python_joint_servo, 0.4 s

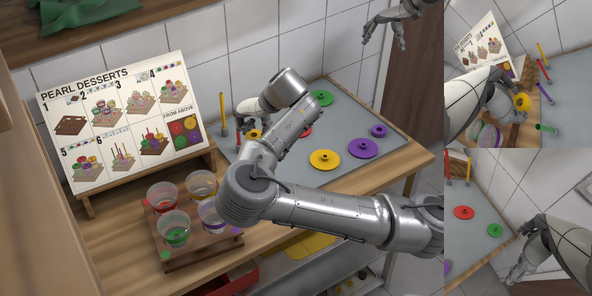R joints 74 68 -41 86 -97 80 -167, 674 -272 246, 0 0 -100, 94 34 0, 104, tips 9 -10 133, 25 112 135, 6 113 135, -11 113 131. L joints 98 80 -84 128 71 -85 95, 612 295 218, 0 0 -100, -90 -43 0, 26, tips 14 -20 134, 16 -77 135, 7 -47 73, -10 -45 66. Torso joints 576. Base. Camera -228 864 1112, 64 -36 -68, -55 -83 -8
right.servo_j([1.286, 1.191, -0.713, 1.499, -1.689, 1.394, -2.915])
right.gripper.move(0.104)
right.move_thumb(0.009, -0.010, 0.133)
right.move_index(0.025, 0.112, 0.135)
right.move_middle(0.006, 0.113, 0.135)
right.move_ring(-0.011, 0.113, 0.131)
left.servo_j([1.717, 1.400, -1.461, 2.230, 1.239, -1.481, 1.665])
left.gripper.move(0.026)
left.move_thumb(0.014, -0.020, 0.134)
left.move_index(0.016, -0.077, 0.135)
left.move_middle(0.007, -0.047, 0.073)
left.move_ring(-0.010, -0.045, 0.066)
torso.move(0.576)
base.move(0.000, 0.000, 0.000)

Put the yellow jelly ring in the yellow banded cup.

right.servo_j([1.286, 1.191, -0.714, 1.498, -1.690, 1.395, -2.915])
left.servo_j([1.649, 1.568, -1.458, 2.127, 1.236, -1.351, 1.420])
left.gripper.move(0.011)
left.move_thumb(0.012, -0.024, 0.133)
left.move_index(0.016, -0.073, 0.135)
left.move_ring(-0.010, -0.044, 0.066)
